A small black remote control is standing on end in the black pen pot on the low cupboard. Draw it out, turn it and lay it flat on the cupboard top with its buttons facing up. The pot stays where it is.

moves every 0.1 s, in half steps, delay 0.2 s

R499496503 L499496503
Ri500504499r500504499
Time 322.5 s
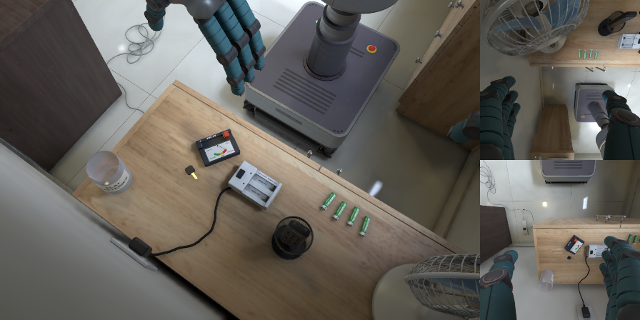C568 R480644371500600500583500444202t500381732i537616735m500616735r463616735e507496462 L614624297500600501417500555202t500620732i537383734m500383734r463383734e643493395

Ri500517493r500517493
R500498504i500528487r500528487 L500496504
Ri500538478r500538478
Ri500527482r500527482
Ri500518486r500518486
Ri500510491r500510491
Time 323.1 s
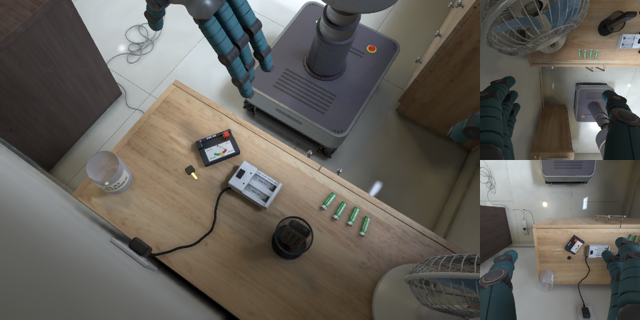C568 R480644371500600500583500444202t500381732i537643723m500616735r463643723e507496462 L614624297500600501417500555202t500620732i537383734m500383734r463383734e643493395

hold
Rt500501500
R505496496500506500500t500506500m500494500
R513494485500516500500t500512500m500489500
R524492472500530500500t500511500m500489500
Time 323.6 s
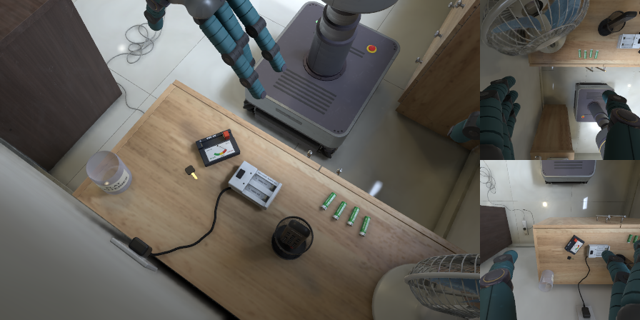C568 R480644371500600500583500444202t500381732i537663707m500616735r463663707e507496462 L614624297500600501417500555202t500620732i537383734m500383734r463383734e643493395

R531490463502542499500t500510499m500489499
R534490456503548496500t500507499m500489499
R535492454503550496500t500506500m500489500
R532496456502552495500t500506500m500488500
R534496456502552495500t500507500m500487500
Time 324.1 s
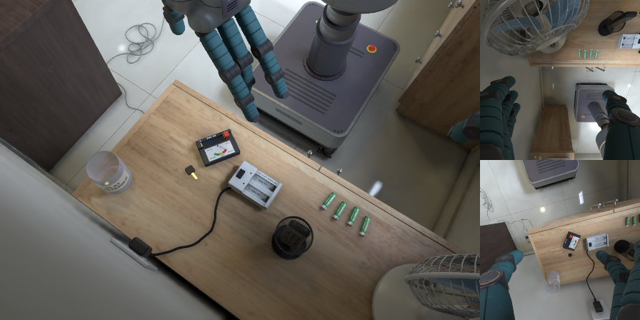C568 R486643363502600501563500423176t500395732i537664707m500599735r463664707e513499455 L614624296500600501417500556202t500620732i537383734m500383734r463383734e643493395

R530496461501552493500t500508500m500488500
R533496457499552494500t500508500m500488500
R529496459498552492500t500508500m500488500
R530498461498550492500t500509500m500488500
R528498462496550491500t500509500m500488500
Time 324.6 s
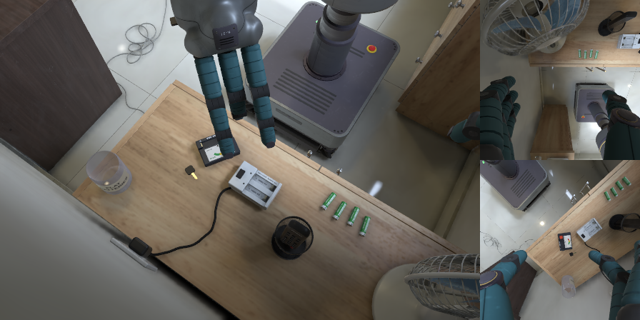C568 R494643351507600502520500402148t500405732i537664707m500582734r463664707e519506446 L614624297500600501417500555202t500620732i537383734m500383734r463383734e643493396

R531500463496550491500t500510500m500488500
R528498462494552492500t500510500m500488500
R531500463494552492500t500510500m500488500e522516480
R529500464494552492500t500511500m500488500
R529500464494550492500t500511500m500488500
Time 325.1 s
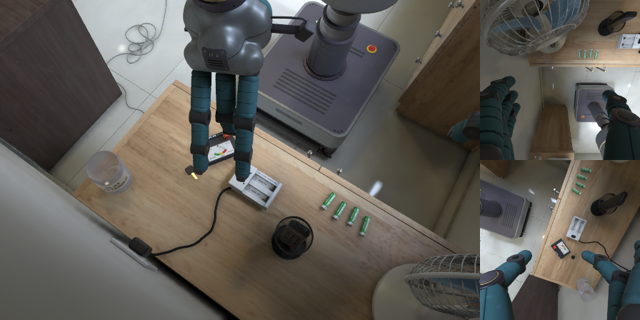C568 R502643340514599496473499404118t500417732i537664707m500564734r463664707e523511442 L614624297500600501417500555202t500620732i537383734m500383734r463383734e643493396

R529500464492550493500t500510500m500495500
R531502463490552494500t500510500m500495500
R531504463491552495500t500511500m500496500
R531504463491552495500t500512500
R532504462489550496500t500512500
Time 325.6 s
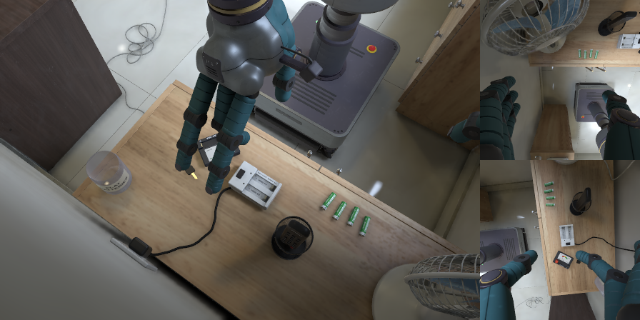C568 R510644329515598484432499427091t500431732i537664707m500551735r463664707e530511439 L614624297500600501417500555202t500620732i537383734m500383734r463383734e643493396

R530504461487552497500t500512500
R532504460488552499500t500503499i500499501m500494499r500499501
R534504461488552499500t500511498i500493506m500481496r500493506
R535506458489550501500t500504500i500501500m500501500r500501500
R534506456490550503500t500509499i500497503m500494499r500497502
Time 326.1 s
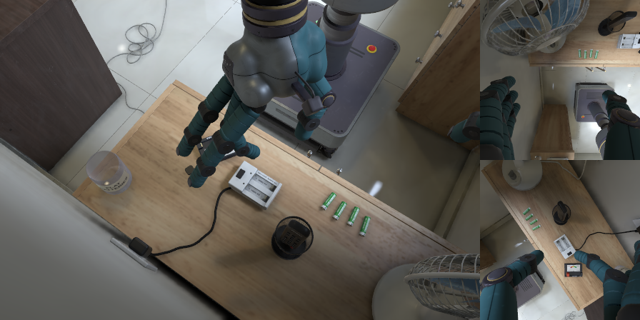C568 R518646318508596472406498466071t500447732i537664707m500546734r463664707e542510437 L614624297500600501417500555202t500620732i537383734m500383734r463383734e643493395

R535508454490552503500t500500501i500504497m500511502r500504497
R535510454490552503500
R534512452489552505500
R535512449490552507500
R538514446492550506500t500499500
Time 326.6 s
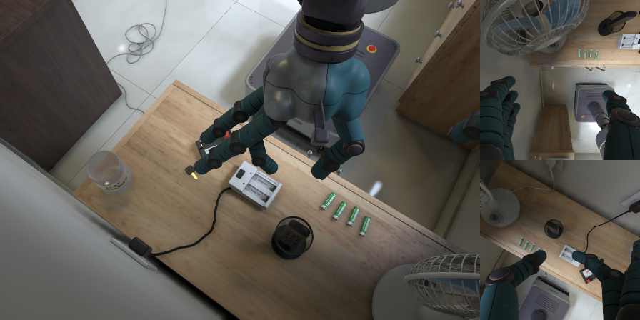C568 R526649306494593465401499513063t500452732i537664707m500544734r463664707e564517432 L614624296500600501417500555202t500620732i537383734m500383734r463383734e643493396

R536518442492548506500
R533522446495538507500
R529522450494520505500 L497496504
R519514466495506504500
R506506486
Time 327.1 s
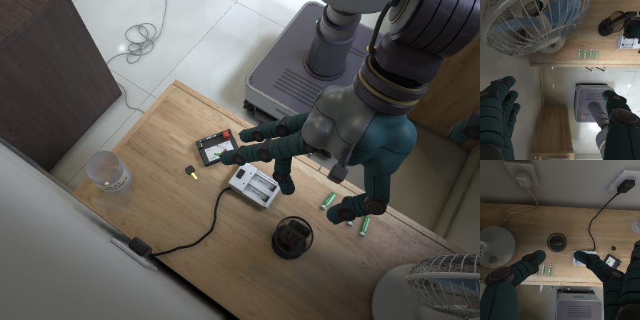C568 R534654292476592468416497555067t500451732i537664707m500546734r463664707e583542424 L614624296500600501417500555202t500620732i537383734m500383734r463383734e643493396

hold
hold
R500494504
L499496503
hold
